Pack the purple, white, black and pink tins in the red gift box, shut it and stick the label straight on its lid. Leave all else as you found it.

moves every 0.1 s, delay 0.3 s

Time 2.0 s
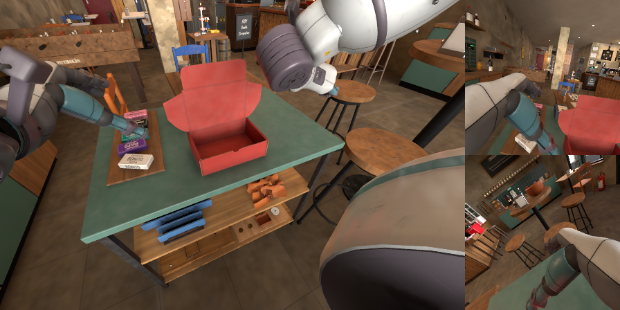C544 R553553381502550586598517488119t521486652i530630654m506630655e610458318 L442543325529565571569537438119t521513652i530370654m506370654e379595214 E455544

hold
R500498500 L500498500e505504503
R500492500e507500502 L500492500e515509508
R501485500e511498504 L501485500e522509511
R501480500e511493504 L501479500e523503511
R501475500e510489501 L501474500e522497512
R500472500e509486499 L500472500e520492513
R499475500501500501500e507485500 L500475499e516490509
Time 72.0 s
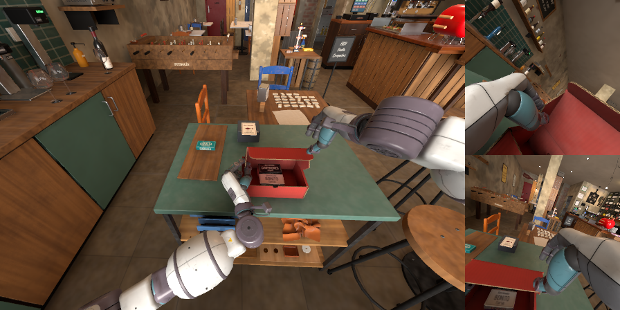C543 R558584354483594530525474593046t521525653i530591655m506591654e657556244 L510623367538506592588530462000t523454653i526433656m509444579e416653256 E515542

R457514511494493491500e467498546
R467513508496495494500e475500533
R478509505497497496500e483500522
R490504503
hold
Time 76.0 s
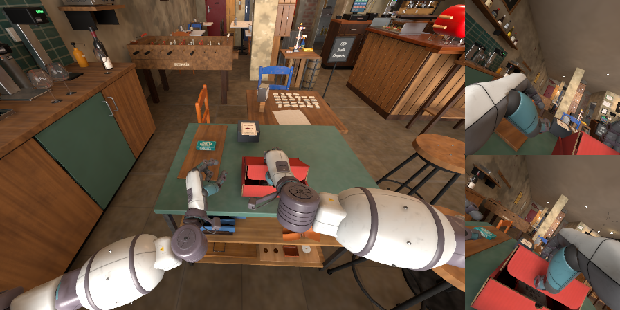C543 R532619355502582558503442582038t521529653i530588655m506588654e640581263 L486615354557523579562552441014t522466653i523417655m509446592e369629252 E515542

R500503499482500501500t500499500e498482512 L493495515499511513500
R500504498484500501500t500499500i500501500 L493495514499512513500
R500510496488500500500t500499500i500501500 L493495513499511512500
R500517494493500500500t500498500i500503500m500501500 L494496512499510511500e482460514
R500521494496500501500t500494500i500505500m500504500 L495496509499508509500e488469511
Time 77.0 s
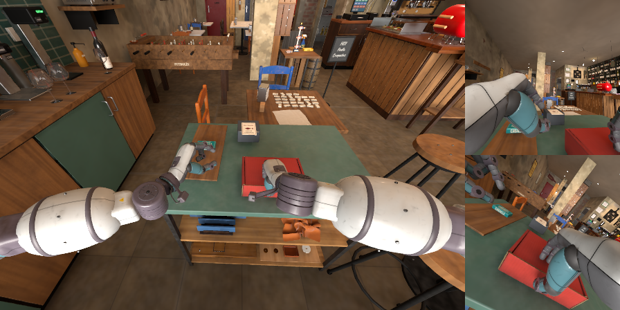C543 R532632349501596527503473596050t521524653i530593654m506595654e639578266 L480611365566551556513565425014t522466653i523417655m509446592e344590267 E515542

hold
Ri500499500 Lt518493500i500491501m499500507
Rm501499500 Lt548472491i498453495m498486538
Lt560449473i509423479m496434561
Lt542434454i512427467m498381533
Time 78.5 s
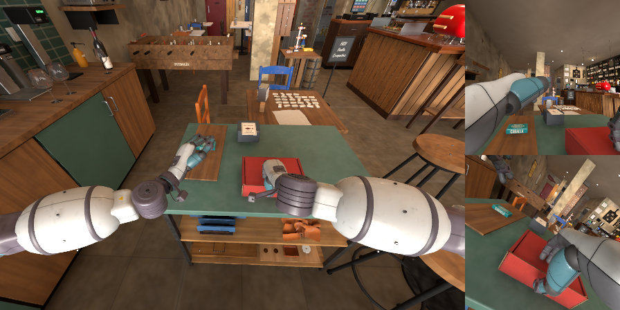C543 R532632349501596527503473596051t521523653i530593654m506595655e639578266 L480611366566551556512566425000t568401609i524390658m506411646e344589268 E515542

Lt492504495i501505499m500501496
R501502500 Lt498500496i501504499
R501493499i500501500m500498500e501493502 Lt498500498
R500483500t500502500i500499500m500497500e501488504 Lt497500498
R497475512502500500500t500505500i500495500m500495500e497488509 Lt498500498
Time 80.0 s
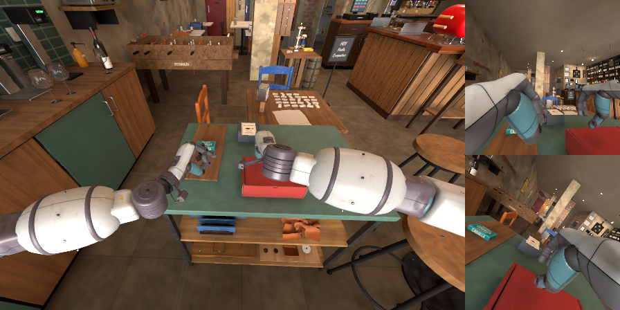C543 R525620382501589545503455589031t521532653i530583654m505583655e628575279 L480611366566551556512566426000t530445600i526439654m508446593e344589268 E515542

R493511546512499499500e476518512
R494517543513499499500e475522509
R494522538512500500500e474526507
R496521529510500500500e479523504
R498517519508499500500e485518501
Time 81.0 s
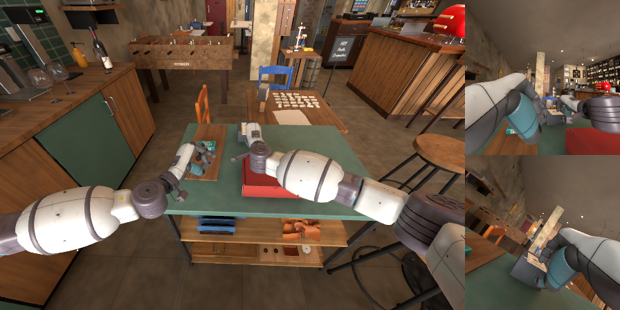C543 R520630420501571570501430571030t521533653i530583654m505583655e607590289 L480611366566551556512566426000t530445600i526439654m508446593e344589268 E515542

R502504514500495500500t500505500i500495500m500495500
R502503518500496500500t500505500m500495500
R501500519500497500500t500502500i500499500m500499500e493495507
R500500517t500505498i500497499m500498499e491495508
R499499515t500501500i500499500m500499500e491497507
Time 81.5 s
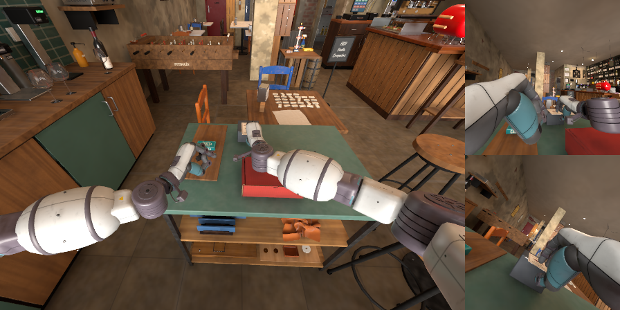C543 R520631424499571570498430571024t522536653i530580655m505580655e606590290 L480611366566551556512566426000t530445600i526439654m508446593e344589268 E515542

R499501508t500504499i500497499m500498499e494500504
Rt500507498i500496499m500497499e498500501
Rt501510497i500494498m500497499
Rt500497501i500502501m500501501
Rt499497502i500501501m500498501
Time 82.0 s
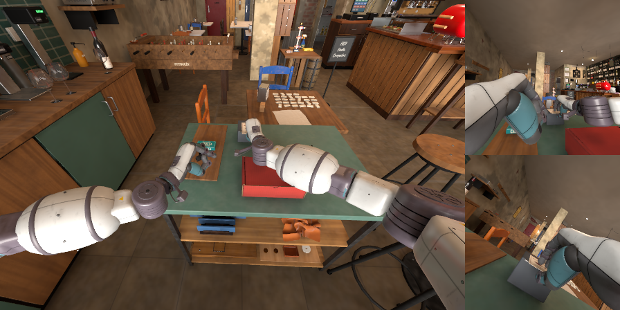C543 R520631431497571570497430571016t522541652i530576654m505577654e602588293 L480611365566551556513565425000t530445600i526439654m508446593e344590268 E515542

Ri500500501m500497501
Rt500502501i500497501m500495500
Rt500503501i500497501m500495500
Rt500504500i500496500m500495500
Rt500505500i500494500m500495500
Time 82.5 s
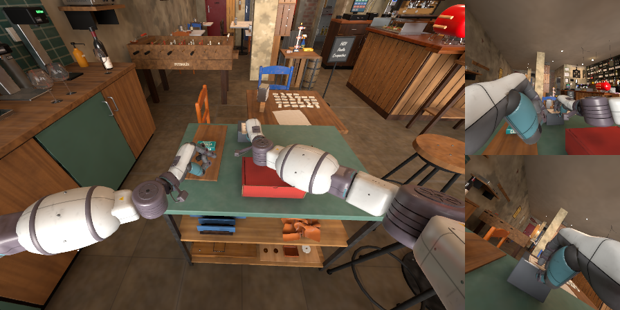C543 R520631431497571571497429571011t521542653i530574654m505573654e602588293 L480611366566551556512566425000t530445600i526439654m508446593e344590268 E515542

Rt500505500i500494500m500499500
Rt500506500i500499500
Rt500503499i500496499m501497499
Rt501507497i500493497m501495498
Rt501510496i500489496m500494498
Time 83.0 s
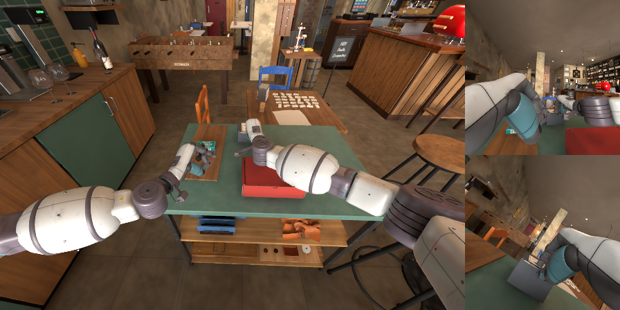C543 R520631431497571571497429571003t521546654i530569656m505569655e602588293 L480611366566551556512566426000t530445600i526439654m508446593e344590268 E515542

Rt501512496
Rm500495498
hold
hold
R500498500
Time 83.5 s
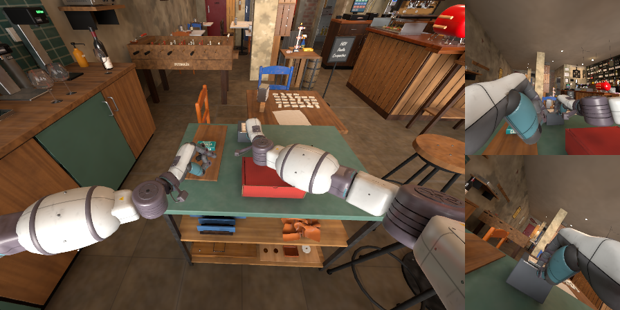C543 R520630431498570571497429570000t522549653i530568655m505568655e602588293 L480611366566551556512566426000t530445600i526439654m508446593e344590268 E515542

R500493500t501509497
R499485499i499490496
R499477498e507486503 L501500500
R499465498500500501500e509479505 L505500502500502503500
R501457498e511475504 L511500505500505506500
R504458486501501500500e518480497 L516500508499507509500
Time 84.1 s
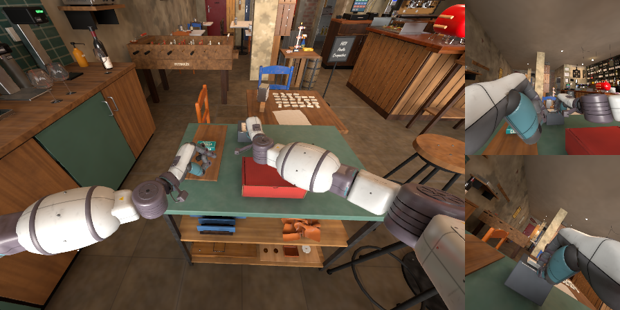C543 R520628431498571571497429571000t522550652i530567655m506566654e603587293 L480611366566551556512565425000t530445600i526439654m508446593e344590267 E515542

R508467471503502501500e526490487 L519502509499509511500
R513484458505502502500i499494498e530504477 L520501509499510511500
R515496450506502502500e531514471 L521500509499510511500
R516505446506503502500e530519467 L521501510499510511500
R515506446506503502500e527519467 L521501510499510511500
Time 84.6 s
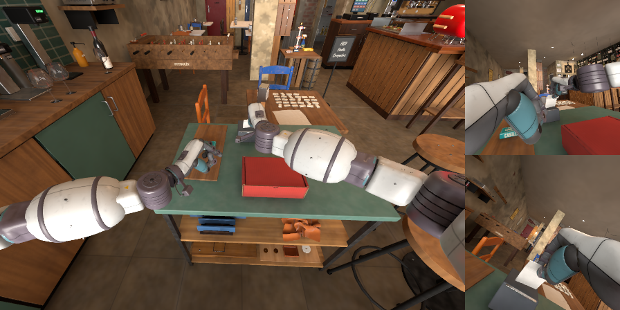C543 R522608425498569572499428569000t522550652i530566654m506566654e612577292 L486612368564559549497566425000t530445600i526439654m508446593e347588274 E515542

R515505447506503502500e525517466 L520500511499509512500
R515507446506503502500e523517465 L520501509498509512500
R515506446506503502500e522515465 L520500510499510511500
R515506446506503502500e521514465 L521500509499510511500
R514506448506503502500e519513466 L521501510499509511500
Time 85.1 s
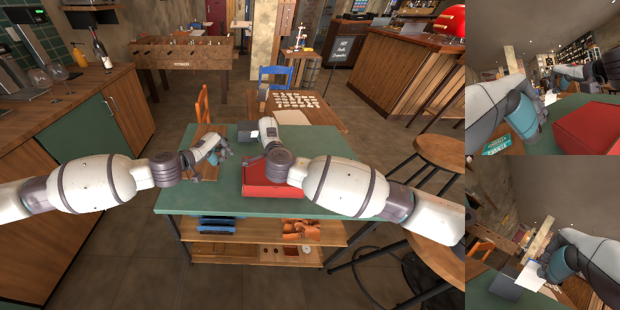C543 R530608397499561579505421561000t522550652i529566654m506566654e627585275 L497613373558572537471561426000t530445600i526439654m508446593e352581289 E515542

R513505452505503501500e516511468 L520500509499509511500
R510504463504502501500e512508474 L516501507499508509500
R507503475503501501500e508506482 L510500505499505506500
R503503487e504504491 L505501503499502503500
Rt500506498i500495498e501502497
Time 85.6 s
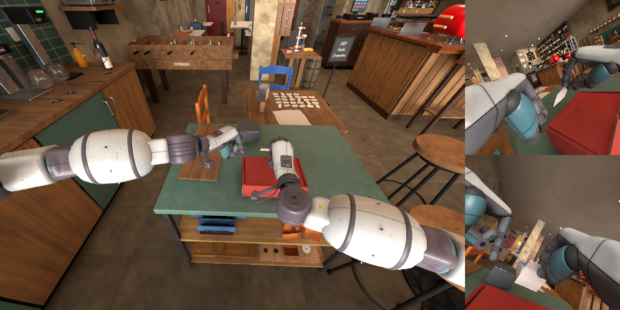C543 R538609370501552585510415552000t522550652i529566654m506566654e638592257 L508614378548584527447552433000t530445600i526439654m508446593e361569305 E515542

Rt500505499i500496499
hold
hold
hold
L500499499
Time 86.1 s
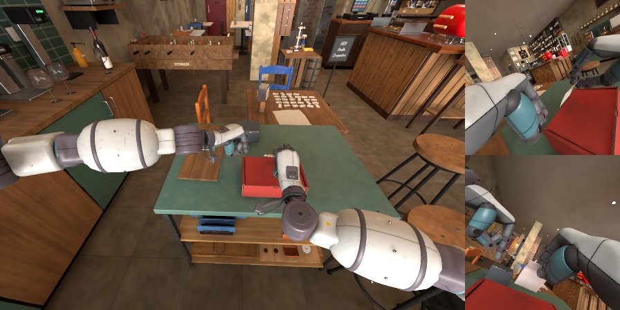C543 R540610363502550587512414550000t521550653i529566654m506566654e640594252 L510614379544586524441548435000t530445600i526439654m508446593e364565310 E515542

L500499499
hold
hold
R501505499500498499500 L510503500
R502511498500495499500 L520505501
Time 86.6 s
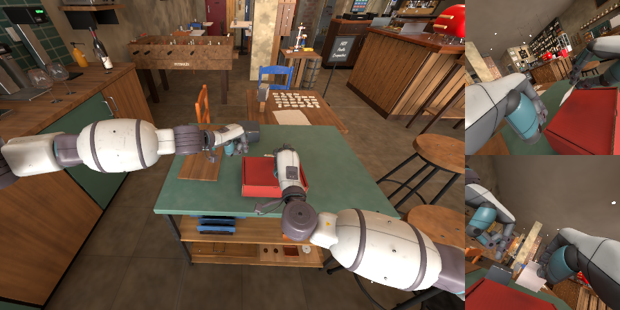C543 R540610363502550587512414550000t521550653i529566655m506566654e640594252 L510614379544586524441548435000t530445600i526439654m508446593e364565309 E515542

R502515498500495499500 L528507501
R502515497500496499500e504498494 L531508502
R501515494 L532509502
R500514492 L531508502
R499515491 L529509501
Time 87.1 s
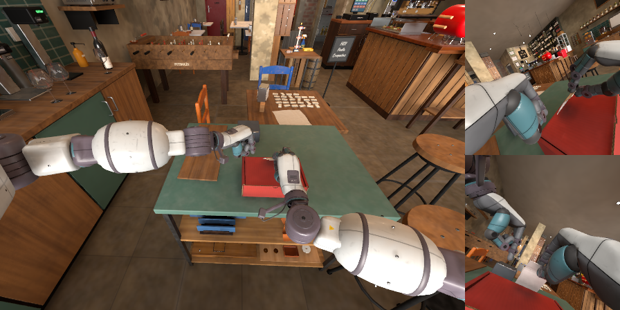C543 R540615362498550587508414550000t521550653i529566655m506566654e641594250 L519616380544587523441548435000t530445600i526439654m508446593e369568313 E515542

R500514492 L528511501e524512512
R500515493 L522514501e520511509
R500513494t500504498i500496498m500498499 L515516501e515513504
R499508497t500501500i500499500m500499500 L508518500
Rt500499500i500501500m500501500 L504515500
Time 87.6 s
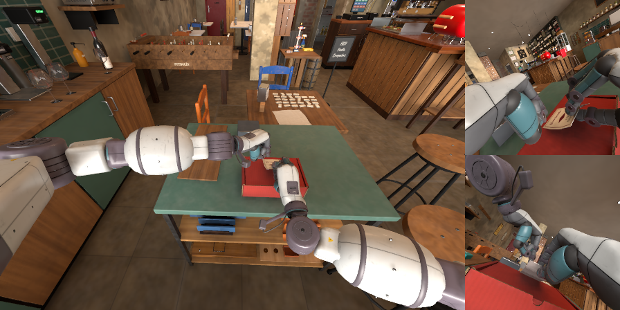C543 R540622358497550586507414550000t521550653i529566655m506566654e642596246 L535621381544587524441548435000t530445600i526439654m508446593e383576321 E515542

L501510499
Rt500499500i500501500m500501500 L500503500
Rt500499500i500502500m500502500
Rt500497500i500504500m500503500
Rt500492500i500507500m500507500
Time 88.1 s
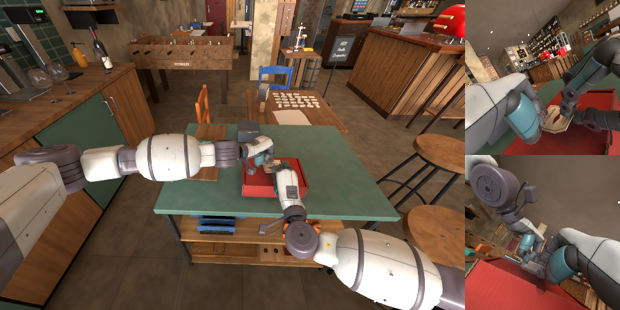C543 R540625357497550586507414550000t521548653i530567655m505567654e641598245 L538629381544586524441548435000t530445600i526439654m508446593e388582321 E515542

Rt500491500i500506500
Rt500492500i500504500
Rt500494500
L500502500
Rt501499500 L500505500
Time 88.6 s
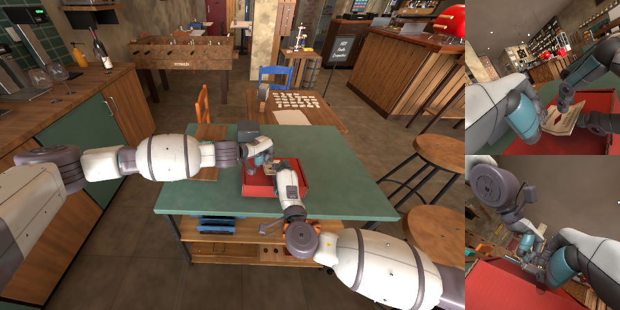C543 R540625357497550586507414550014t521540653i530574655m505574654e641598245 L538629381544586524441548435000t530445600i526439654m508446593e388582321 E515542

R500500499t501501500 L500507500
Rt501502500 L500508499
Rt500503500 L500508498i500502499
L500508497
Rt500503500 L500508495
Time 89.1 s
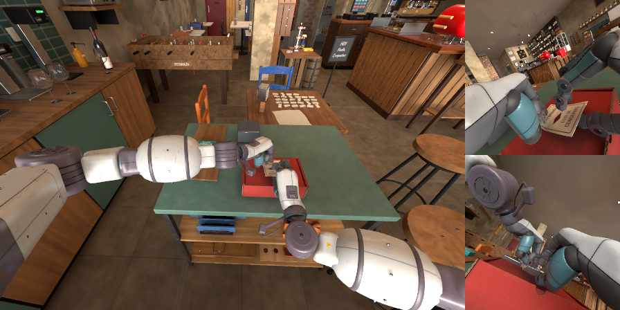C543 R540625357497550587507414550018t522536653i530575655m505575654e641598245 L538630381545586524441548435000t530445600i526439654m508446593e388583321 E515542

L500508493i500502499
L501507492i501505499
Rt500501500 L502507492i501508498
L501507494i501510497
hold
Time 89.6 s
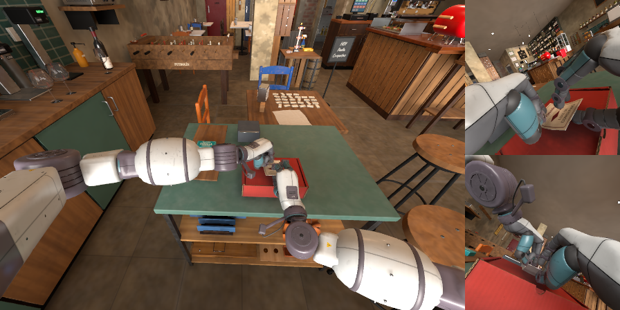C543 R540625357497550586507414550015t522540653i530575655m505575654e642598245 L538630379545586525442549435000t530445600i524432656m508446593e387584320 E515542

Li502511497
Li502512496
Li502514496
Rt499499500 Li502514495
R501500501497500500500 Li502515495
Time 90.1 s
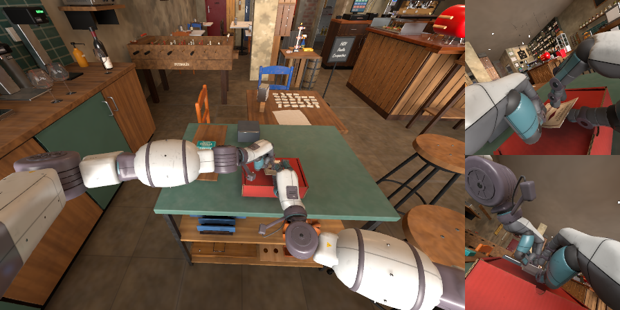C543 R540625357497550586507414550014t522541653i530575655m505575654e641598245 L538630377545586525442549435000t530445600i524432656m508446593e387585319 E515542

R501499502493500500500 L500508499i503515495
R501498504489500501500e505486507 L500508499i503517494
R500498504485500501500e505481510
R500498505482500500500e505479512 Li502517494
R500498504482500500500e504479513 Li503517493
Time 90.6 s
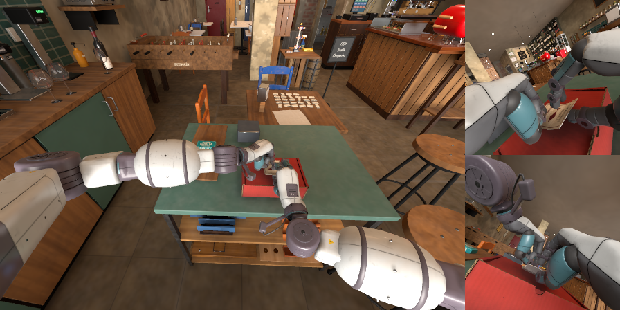C543 R540625357497556583507417556015t522540653i530575655m505575654e642597246 L538630377545586525442549435000t530445600i525434655m508446593e387585319 E515542

R500498499485500501500 Li504519492
R500497493489500501500t499500500 Li504520492
R500499488493500500500t499500500 Li503517493
R500499485t499499500i500501500m500501500 L499509499i503516493
R504494483498499500500t499493500i500504500m500505500 L499508501i502513494
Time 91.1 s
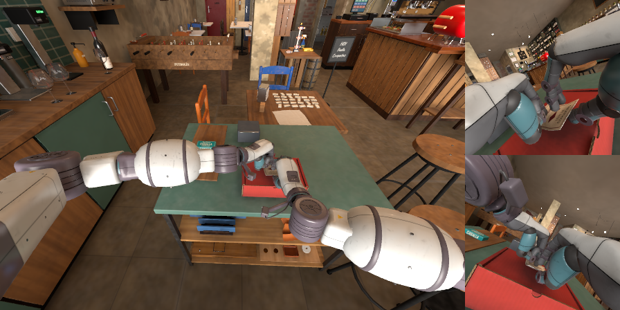C543 R540625357496577564508436577014t522540653i530575655m505575654e644587251 L538630377545586525442549435000t530445600i526440654m508446593e387585319 E515542

R513487484498500500500t499496500i500501500m500501500e514485486 L499508502
R526479489497500500500t499493500i500503500m500503500e521473479
R538474494496500500500t500493500i500505500m500505500e525466471
R546472499496500501500t500492500i500509500m500509500e526463465 Li499505497
R549475501497500501500t501491500i500510500m500510500e524465462 Li499505497
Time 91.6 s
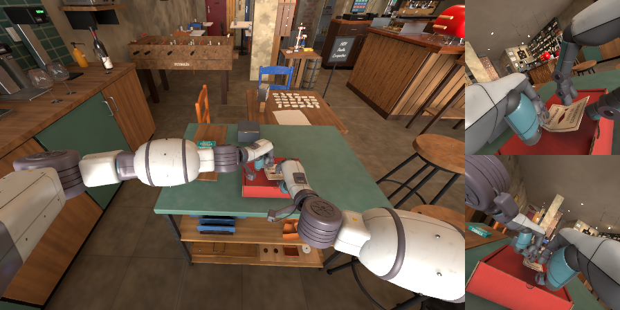C543 R544622350496580559507441580020t521537653i530577655m505577654e648583248 L538629377545586524442549435000t530447600i529449651m508446593e387585320 E515542

R548477502497500500500t501491500i500511500m500510500e521468462 Li498502499
R546478502497500500500t501490500i500511500m500510500e516471464 L499508501i498502499
R537482502t500489500i500511500m500511500e511477471 Li498501499
R526487502499500500500t500489500i500510500m500511500 Li498501499
R514494502t500489500i500510500m500511500 Li498501499
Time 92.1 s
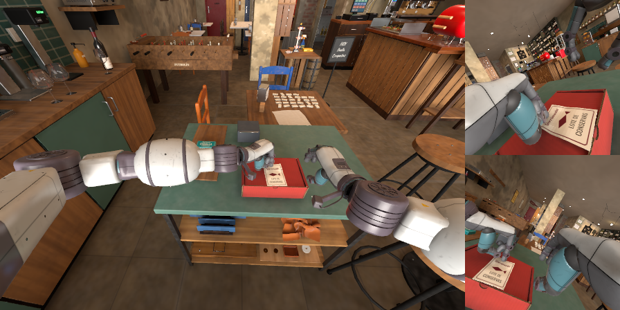C543 R568609349496584554508446584047t521524653i530591655m505591654e660565230 L538629377545586524441549435000t530446600i527447651m508446593e387585320 E515542

Rt500489500i500510500m500511500
R501501502t500489500i500511500m501511500 Li499502499
Rt500489500i500511500m501510500
Rt500489500i500511500m500510500 Li499503499
Rt500489500i500509500m500510500
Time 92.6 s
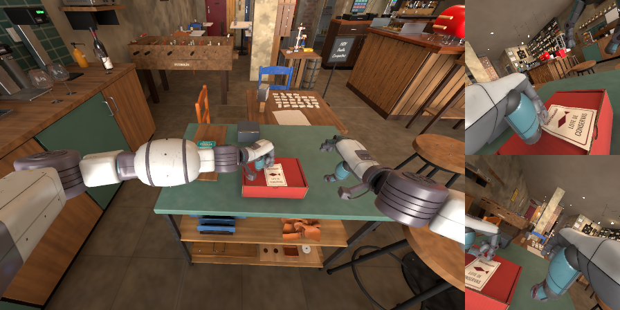C543 R577604349495585553507447585082t521507653i530609655m505609655e664558221 L539629376545586524441549435000t530445600i527446651m508446593e387585320 E515542

R500502502t500490499i500510499m500511500 Li500504498
R499503503t500493499i500508499m500509500
Rt500496499
hold
hold
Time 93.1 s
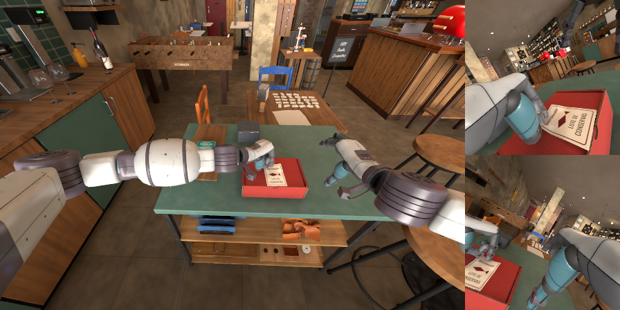C543 R577604350496585553508447585117t521489653i530627654m506626655e664558221 L539629377545586524441549435000t530445600i527446651m508446593e387585320 E515542

hold
L498508506i500504498
L498508512i500505498
L498508515i500504498
L499508513
L499508509
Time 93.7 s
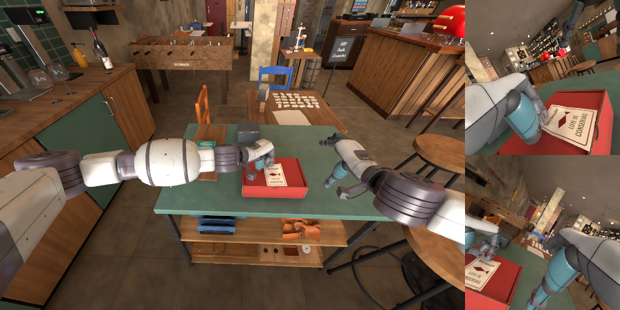C543 R577604350496585553508447585119t521486652i530630654m506630655e664558221 L539629377545586524441549435000t530445600i527448650m508446593e387585320 E515542

L499508505
L498508499i499499501
L498507492
L499507486i499500500
L501507482i499502499
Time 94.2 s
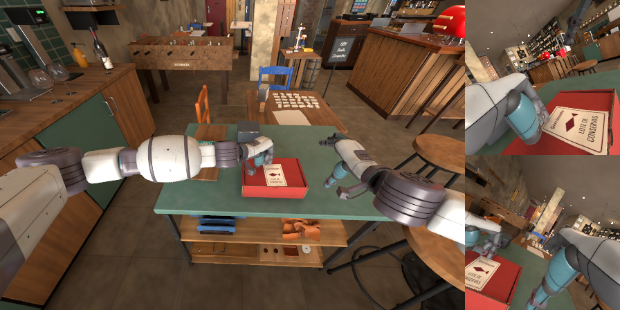C543 R577604350496585553508447585119t521486652i530630654m506630655e664558221 L538629381545586524441548435000t530446600i528452648m508446593e388583321 E515542

L501506479i500504498
L500506478
L500506478i501507497
L499506478i501508497
L499506479499500501500i501508496
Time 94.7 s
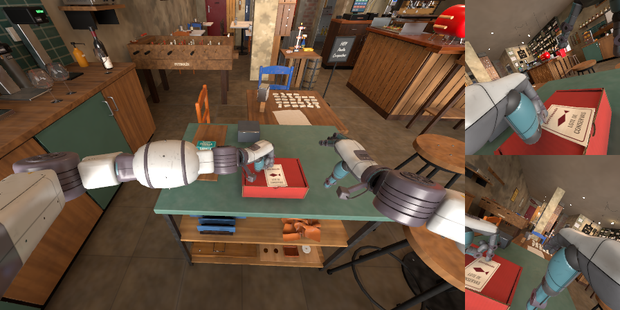C543 R577604350496585553508447585119t521486652i530630654m506630655e664558221 L538629374545586524442549435000t530445600i526444652m508446593e386586318 E515542

L500506480i501508496
L501506481
L500506481i502509496
L500506483i502510496
L500506488
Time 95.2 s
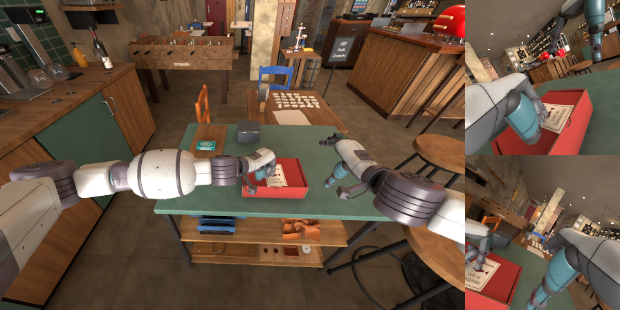C543 R577604350496585553508447585119t521486652i530630654m506630655e664558221 L538630363544586525441548435000t530445600i527445652m508446593e384590315 E515542

L501506492
Li497507496
Li497507496
Li498506497
Li501508497
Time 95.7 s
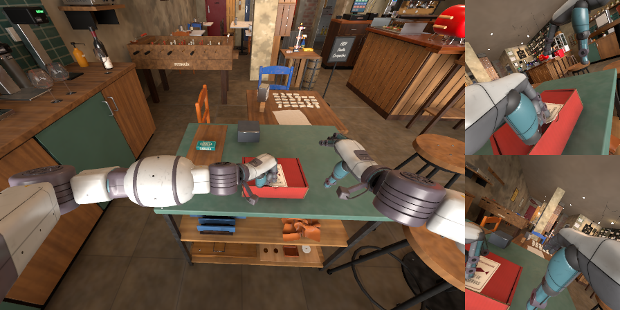C543 R577604350496585553508447585119t521486652i530630654m506630655e664558221 L537630356544586524441548435000t530447600i530446652m508446593e383592313 E515542

L498499500
L498488500i501507497
L494474501i500505497e493481505
L485463501i499498501e484471504
L472463503e472468496
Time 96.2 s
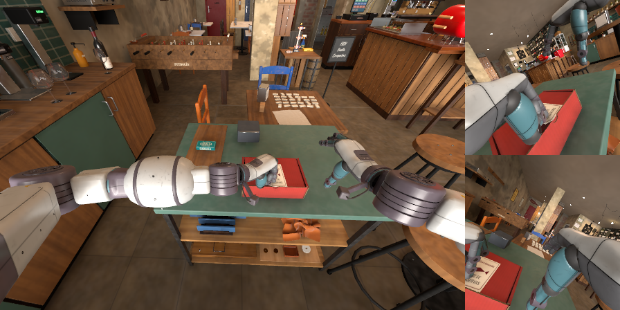C543 R577604350496585553508447585119t521486652i530630654m506630655e664558221 L537630356544587524441548435000t530446600i527446652m508446593e383592313 E515542

L461470503i499497501e464468487
L455475505i500498501e459467480
L453478505e459467476
L455479505e462468474
L458481505e466470474
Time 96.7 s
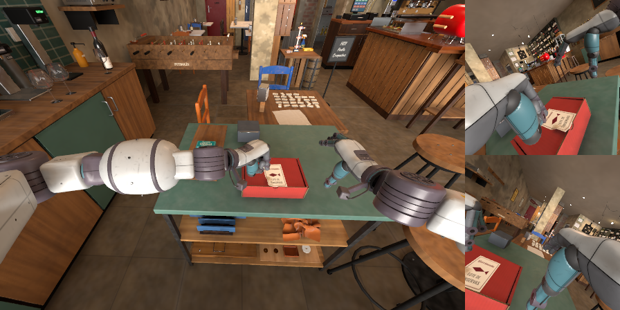C543 R577604350495585553508447585119t521486652i530630654m506630655e663558221 L526613357544587524441548435000t530446600i526442653m508446593e372579312 E515542

L466484504
L476489503
L486494502
L495498501
L500500500
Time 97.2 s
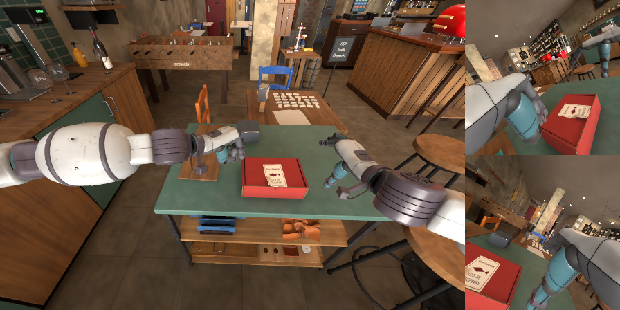C543 R577604350495585553508447585119t521486652i530630654m506630655e664558221 L504603359544587524441548435000t530446600i526440654m508446593e353563299 E515542

hold
hold
Lt500499503i499495501m500500501
Lt498502522i498477505m500498516
Lt495523547i497453505m498481543
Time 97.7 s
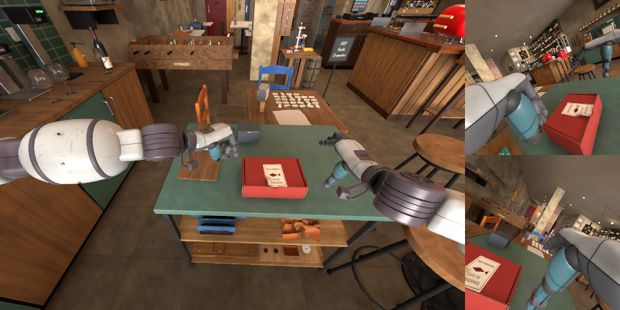C543 R577604350496585553508447585119t521486652i530630654m506630655e663558221 L500601360544587524441548435000t530446600i526440654m508446593e351561296 E515542

Lt493558547i502444500m497444555
Lt494562526i505462497m498431540
Lt497539505i506475495m500448515
Lt499516498m501476501
Lt500507498m500492499
Lt500504499
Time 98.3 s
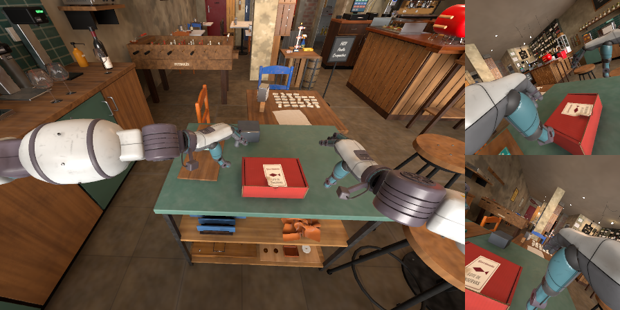C543 R577604350496585553508447585119t521486652i530630654m506630655e663558221 L500601360544587524441548435087t523496654i527383657m505395653e351561296 E515542

hold
Lm500499500
hold
Lt511494502i500495498m500498500
Lt549464500i502486494m500488498
Lt572428482i505467481m500472493
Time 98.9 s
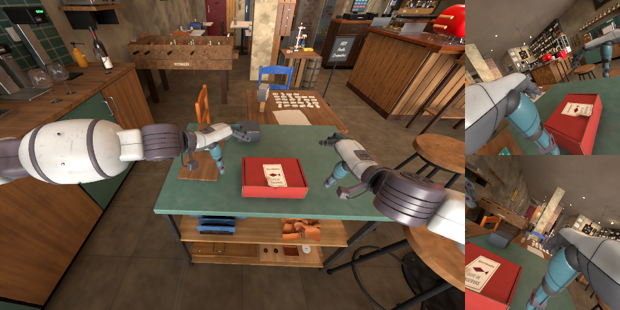C543 R577604350496585553508447585119t521486652i530630654m506630655e664558221 L500601360544587524441548435119t521514652i530371654m506370654e351561296 E515542

Lt557400457i507458470m501457483
Lt505398443i505470476m501461479
Lt474429458i503487487m501475483
Lt486472480i501496496m500487488
Lt493495497i498506506m500498498
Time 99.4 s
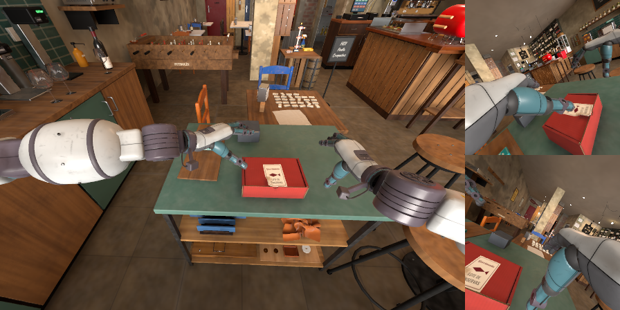C543 R577604350496585553508447585119t521486652i530630654m506630655e664558221 L500601360544587524441548435083t599443634i535339636m506339647e351561296 E515542

Lt498513510i490536526m499530519
Lt487528516i487577535m499596520
Lt474543512i493597520m502621474
Lt460550498i499576503m503586445
Lt467537492m503532454
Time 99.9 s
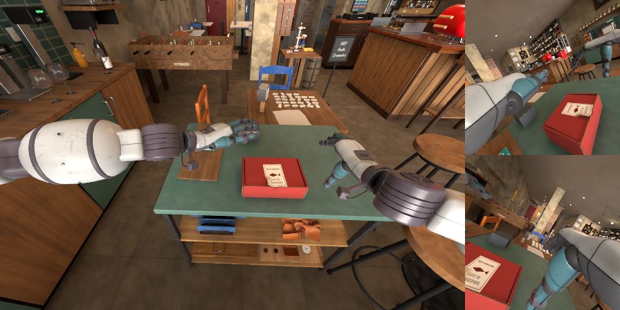C543 R577604350496585553508447585119t521486652i530630654m506630655e664558221 L500601360544587524441548435029t579380598i533338635m506322636e351561296 E515542

Lt481522492
Lt490505492i501503499m500502492
Lt496502497
L506504499t498502498i500502500
L516509497t498502499
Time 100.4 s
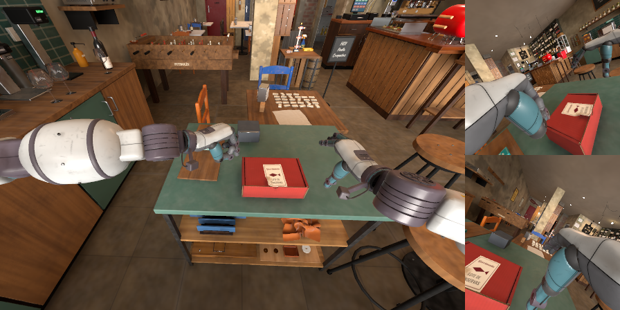C543 R577604350496585553508447585119t521486652i530630654m506630655e664558221 L500601360544587524441548435000t535442605i525437654m508445598e351561296 E515542

L528516494i499498501
L537522492i500500501e528526523
L543525491500500500500i500502499
L544526491
L541527491
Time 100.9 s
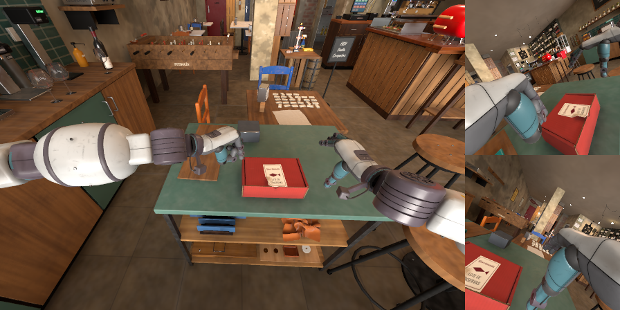C543 R577604350496585553508447585119t521486652i530630654m506630655e664558221 L507605358544587523441547435000t530445600i526439654m508446593e356566300 E515542

L535527492500500500500e532530514
L524527494e523523508
L514526496
L506523498
L502518499
